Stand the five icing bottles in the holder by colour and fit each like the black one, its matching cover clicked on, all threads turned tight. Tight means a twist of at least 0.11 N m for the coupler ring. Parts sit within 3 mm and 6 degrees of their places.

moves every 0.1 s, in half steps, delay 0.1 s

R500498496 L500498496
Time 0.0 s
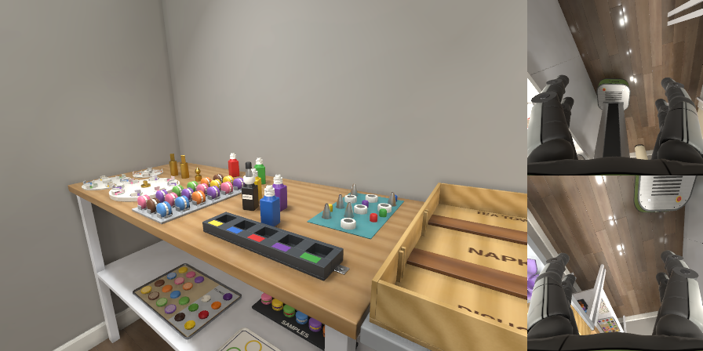C515 R586528185500600500418500443126t518426647i518574647m482574647r482426647e577492113 L457505186500600500582500557126t518574647i518426647m482426647r482574647e476458112

B501500500
B503500500
R498498498 B506500499
B509501499
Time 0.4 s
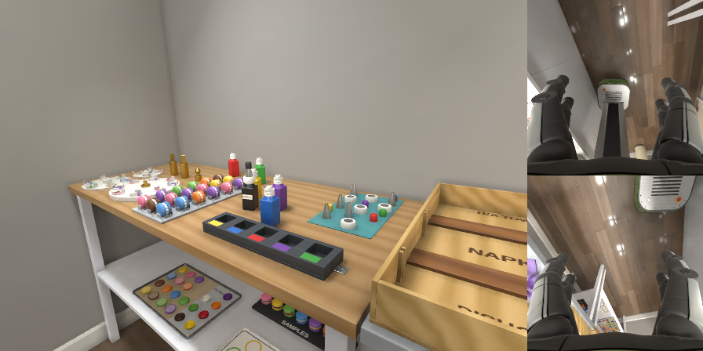C515 R585528185500600500418500443126t518426647i518574647m482574647r482426647e576492114 L456505186500600500582500557126t518574647i518426647m482426647r482574647e475458113

B513501499
B516501499
B519501499
B522502498
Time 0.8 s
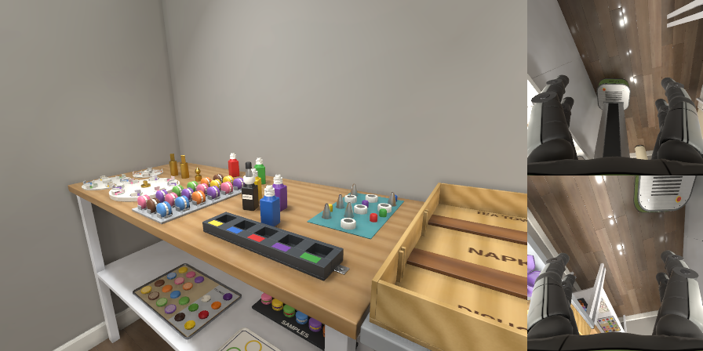C515 R581528190500600499418500443126t518426647i518574647m482574647r482426647e573492119 L453505192500600500582500557126t518574647i518426647m482426647r482574647e471458118

B525502498
B527502498
B530502498
B533502497
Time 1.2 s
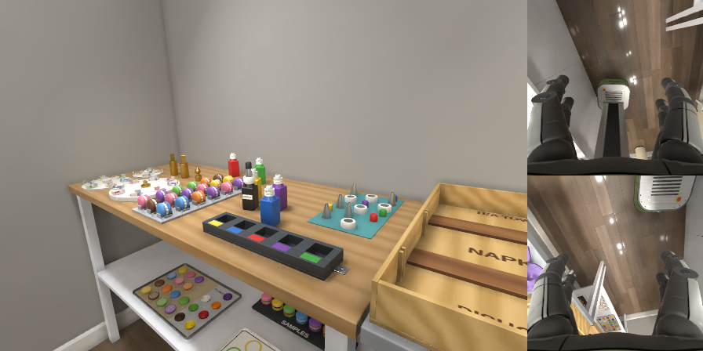C515 R575528199500600500417500444126t518426647i518574647m482574647r482426647e566492127 L447505201500600500583500556126t518574647i518426647m482426647r482574647e465458127

B536502497
B538503497
B540503497
B543503496
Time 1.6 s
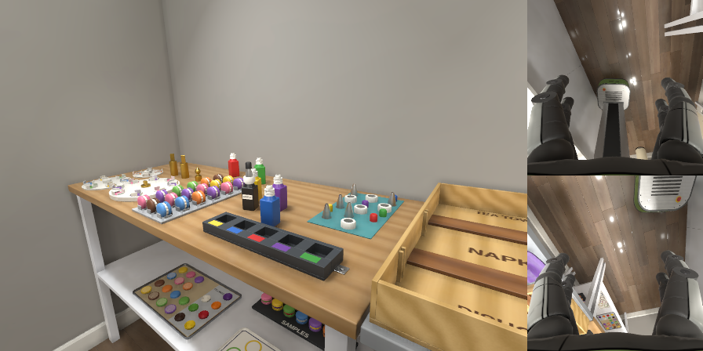C515 R567528211500600499417500445126t518426647i518574647m482574647r482426647e557492139 L438505214500600500583500555126t518574647i518426647m482426647r482574647e456458140

B545503496
B548504496
B550504496
B551503496
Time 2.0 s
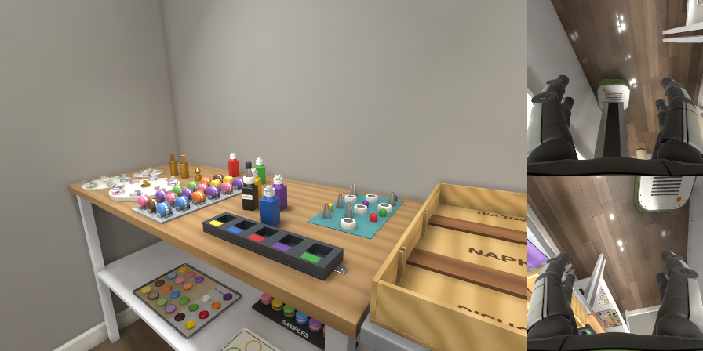C515 R557528225500600500416500446126t518426647i518574647m482574647r482426647e546492154 L428505230500600500584500554126t518574647i518426647m482426647r482574647e445458157

B552503496
B555504496
B556504495
B557504495
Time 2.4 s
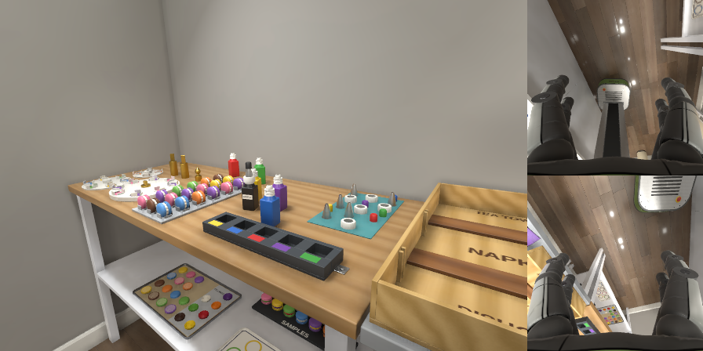C515 R545528243500600500415500447126t518426647i518574647m482574647r482426647e533492172 L416505249500600500585500553126t518574647i518426647m482426647r482574647e432458175

B558504495
B560504496
B560504495
B561504495
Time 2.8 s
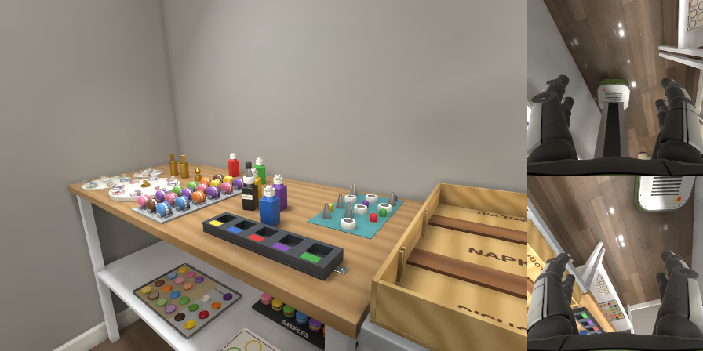C515 R532528262500600500415500448126t518426647i518574647m482574647r482426647e519492191 L403505270500600500585500552126t518574647i518426647m482426647r482574647e418458196

B561504495
B562504495
B561504495
B561504495
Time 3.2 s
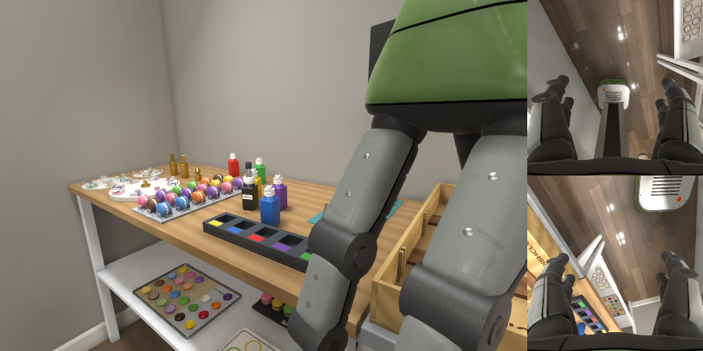C515 R519528282500600499414500449126t518426647i518574647m482574647r482426647e506492211 L391505293500600500586500551126t518574647i518426647m482426647r482574647e405458218

B561504495
B561504495
B561505495
B560505496
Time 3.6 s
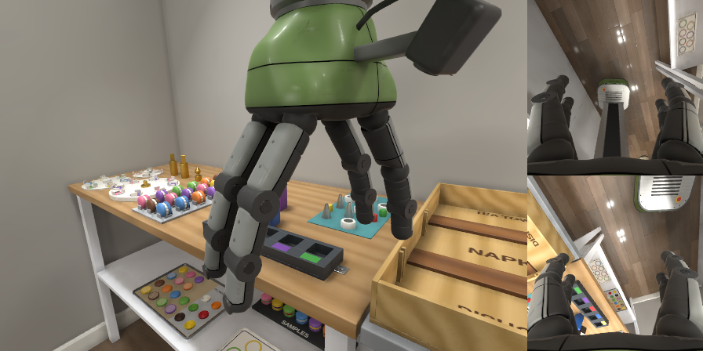C515 R507528302500600500413500450126t518426647i518574647m482574647r482426647e492492232 L379505314500600500587500550126t518574647i518426647m482426647r482574647e391458240

B559504495
B558503495
B557504495
B556504496
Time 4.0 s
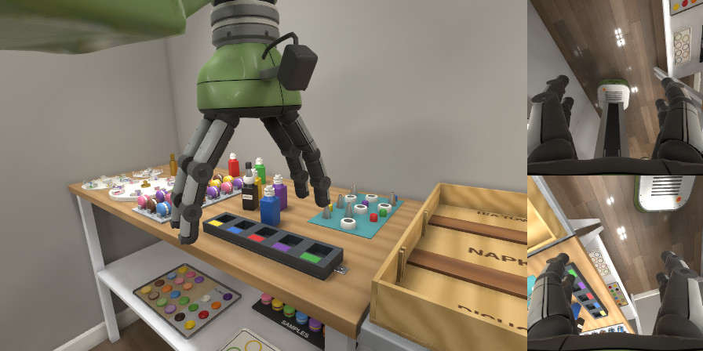C515 R495528322500600499413500452126t518426647i518574647m482574647r482426647e480492251 L367505336500600500587500549126t518574647i518426647m482426647r482574647e379458261

B554504496
B553503496
B551504496
B549503496
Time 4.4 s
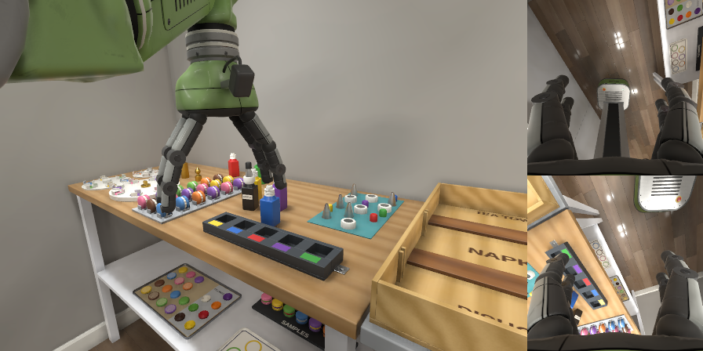C515 R485528340500600499412500453126t518426647i518574647m482574647r482426647e468492270 L357505355500600500588500547126t518574647i518426647m482426647r482574647e368458280

B547503496
B545503496
B543503497
B540503497
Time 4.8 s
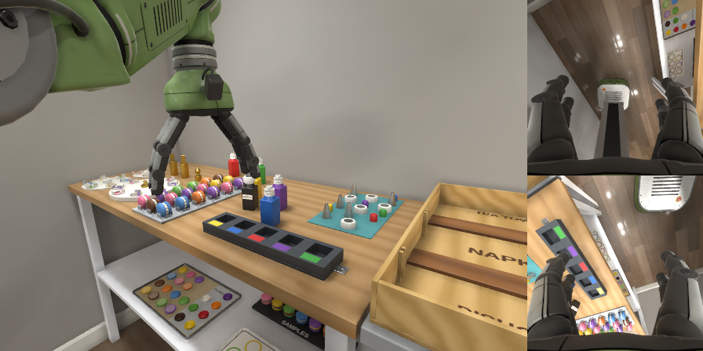C515 R476528355500600499411500454126t518426647i518574647m482574647r482426647e459492285 L348505372500600500589500546126t518574647i518426647m482426647r482574647e358458296

B538503497
B535503497
B533502497
B530502498
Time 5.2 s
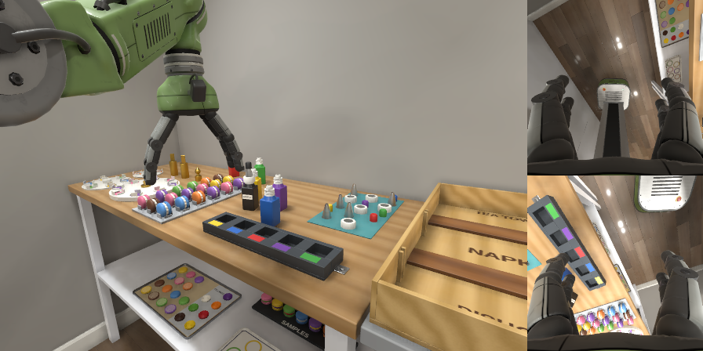C515 R469528367500600499411500454126t518426647i518574647m482574647r482426647e451492297 L341505385500600500589500546126t518574647i518426647m482426647r482574647e351458310

B527502498
B524502498
B521501498
B518501498
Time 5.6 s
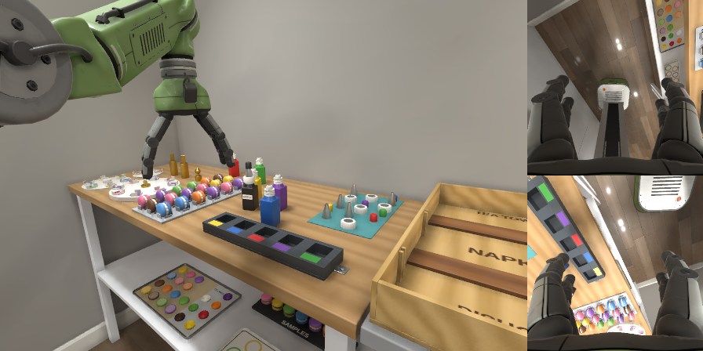C515 R465528376500600499411500455126t518426647i518574647m482574647r482426647e446492306 L337505394500600500589500545126t518574647i518426647m482426647r482574647e346458319

B515501499
L500498494 B512501499
B509501500
B505500499
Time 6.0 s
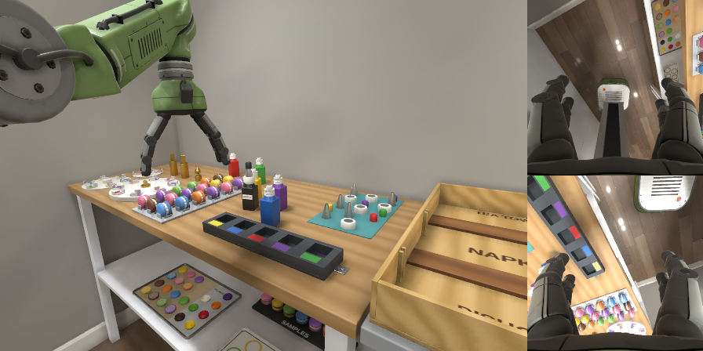C515 R462528380500600499411500455126t518426647i518574647m482574647r482426647e444492310 L335505399500600500589500545126t518574647i518426647m482426647r482574647e344458323

B503500499
B502500497
B505501491
B508502483
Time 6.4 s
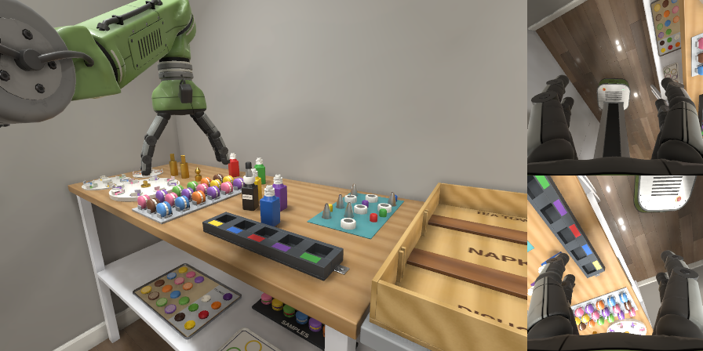C515 R463528380500600500410500456126t518426647i518574647m482574647r482426647e444492311 L336505400500600500590500544126t518574647i518426647m482426647r482574647e344458325

B513503476
B517504469
B521504461
B525504454
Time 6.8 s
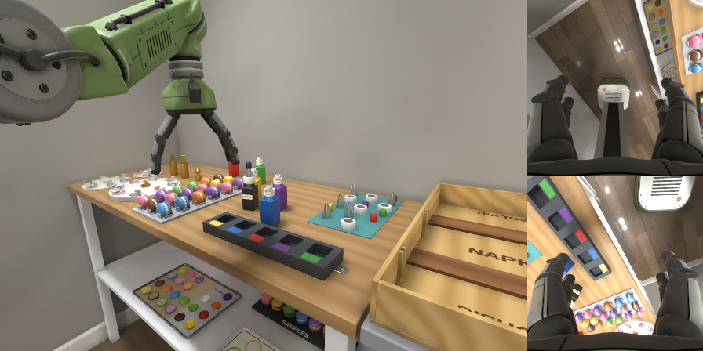C515 R469528380500600499407500464126t518426647i518574647m482574647r482426647e444492313 L344505411500600500593500536126t518574647i518426647m482426647r482574647e346458336

B528505448
B531505443
B533506437
B536506432
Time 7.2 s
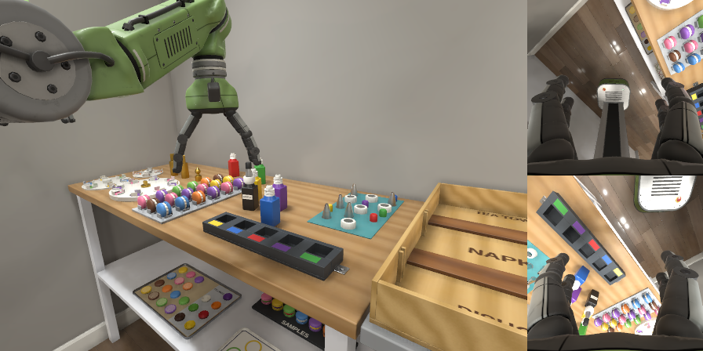C515 R481528379500600500402500479126t518426647i518574647m482574647r482426647e446492316 L363505429500600500598500521126t518574647i518426647m482426647r482574647e352458355

B539506427
B541506422
B543506419
B545507416
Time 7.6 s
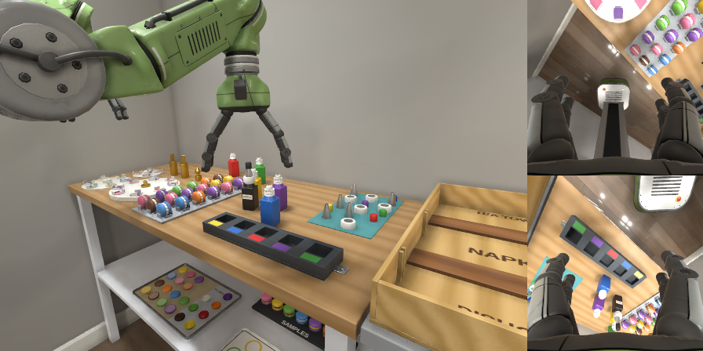C515 R496528373500600500400500501126t518426647i518574647m482574647r482426647e448492320 L392505449500600500600500499126t518574647i518426647m482426647r482574647e365458378

B546507414
B547507412
B547506412
B548507411
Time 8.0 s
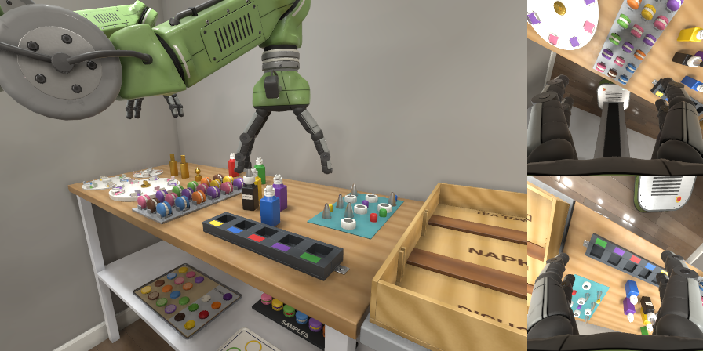C515 R512528363500600500403500526126t518426647i518574647m482574647r482426647e452492324 L429505462500600500597500474126t518574647i518426647m482426647r482574647e386458400

B547507411
B547507412
B546506415
B545506416
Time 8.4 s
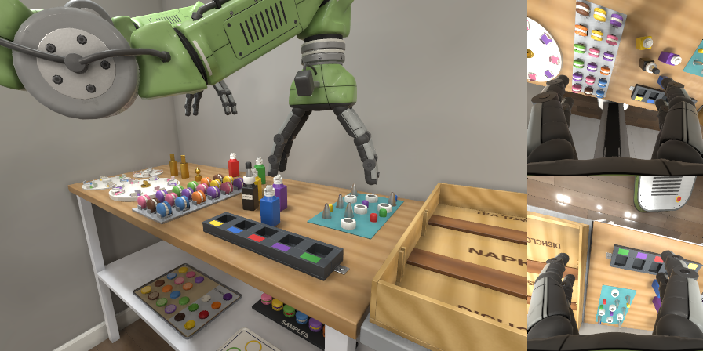C515 R525528350500600500413500549126t518426647i518574647m482574647r482426647e457492326 L470505466500600500587500451126t518574647i518426647m482426647r482574647e412458417

B543506419
B541507422
B539507426
B537506431
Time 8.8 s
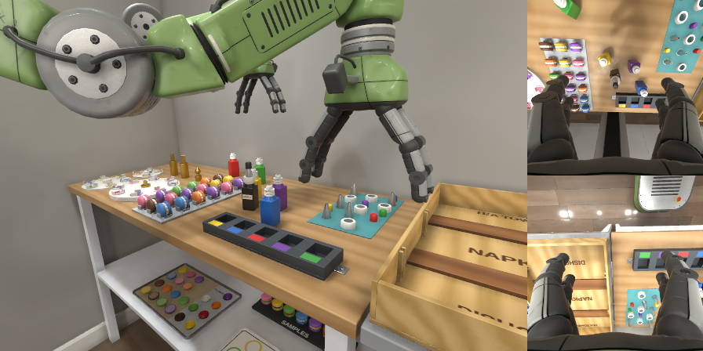C515 R533528335499600500426500568126t518426647i518574647m482574647r482426647e461492327 L506505461500600500574500432126t518574647i518426647m482426647r482574647e438458425

B534505436
B531505442
B528505447
B525505454
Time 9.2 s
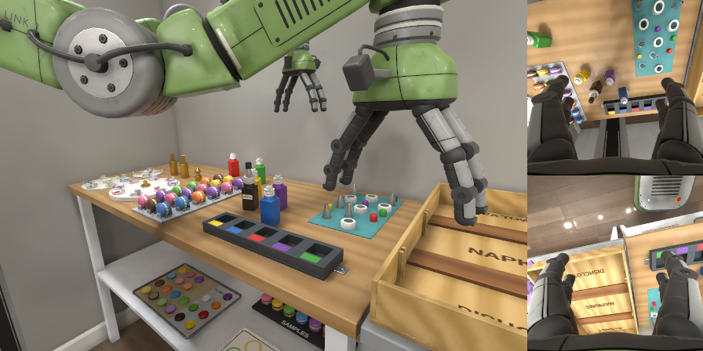C515 R537528322499600500439500579126t518426647i518574647m482574647r482426647e465492327 L532505451500600500561500421126t518574647i518426647m482426647r482574647e459458428

B521504461
B517503468
B513503474
B509502482
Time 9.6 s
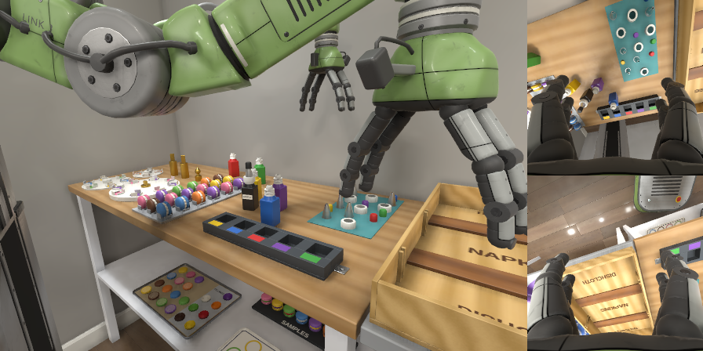C515 R539528315499600500447500585126t518426647i518574647m482574647r482426647e467492327 L546505444500600500553500415126t518574647i518426647m482426647r482574647e471458428

B506501489
hold
hold
hold
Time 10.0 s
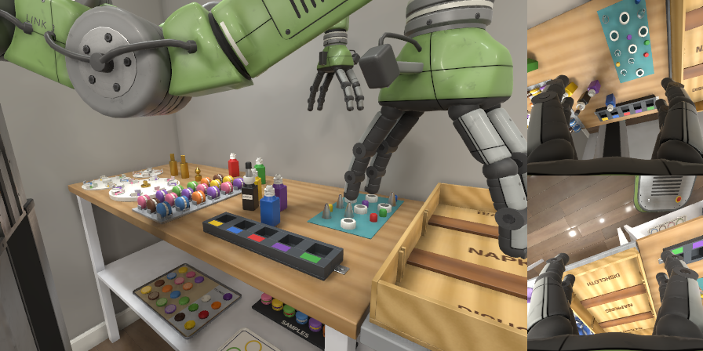C515 R539528313499600500449500586126t518426647i518574647m482574647r482426647e468492327 L549505442500600500551500414126t518574647i518426647m482426647r482574647e474458428

hold
hold
hold
E501501
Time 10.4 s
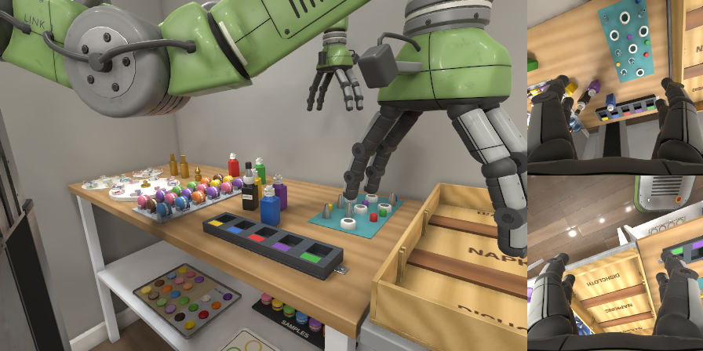C515 R539528313500600500449500586126t518426647i518574647m482574647r482426647e468492327 L548505442500600500551500414126t518574647i518426647m482426647r482574647e474458428

E512514
E536542
E565574
E586598
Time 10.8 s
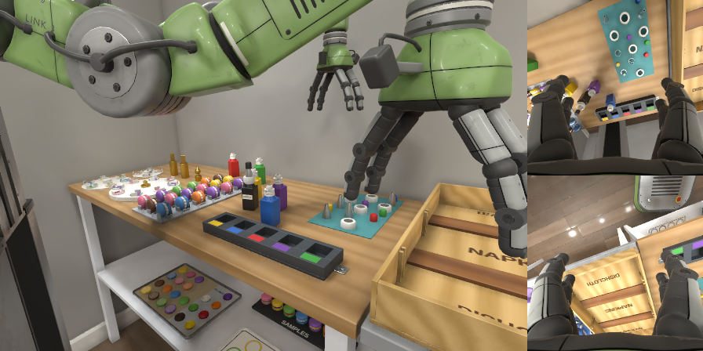C515 R539528313499600500449500586126t518426647i518574647m482574647r482426647e468492327 L548505442500600500551500414126t518574647i518426647m482426647r482574647e474458428

E590603
E575586
hold
hold
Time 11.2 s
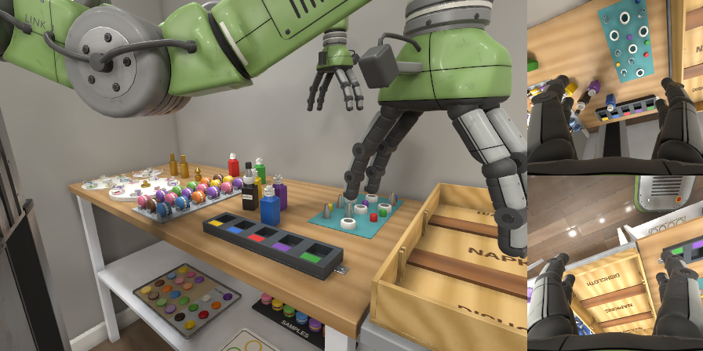C515 R539528314499600500449500586126t518426647i518574647m482574647r482426647e468492327 L548505442500600500551500414126t518574647i518426647m482426647r482574647e474458428

hold
hold
hold
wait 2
L486506502500484500500t500496500i500504500m500504500r500496500
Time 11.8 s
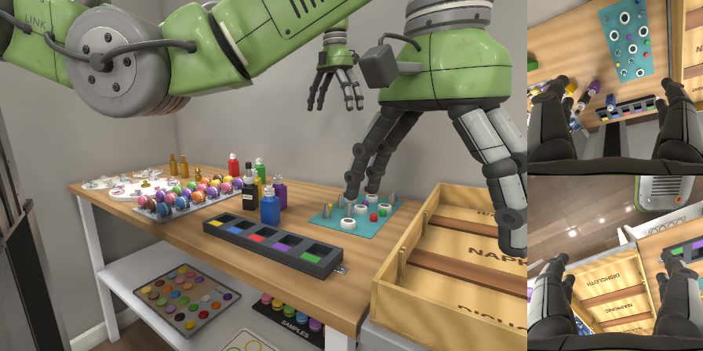C515 R539528313499600500449500586126t518426647i518574647m482574647r482426647e468492327 L548505442500600500551500414126t518574647i518426647m482426647r482574647e474458428

L471514504500466500500t500490500i500510500m500510500r500490500
L452530507500438500500t500488500i500512500m500512500r500488500
L437538509500416500500t500490500i500511500m500511500r500489500
L427546508500402500500t500493500i500511500m500511500r500489500
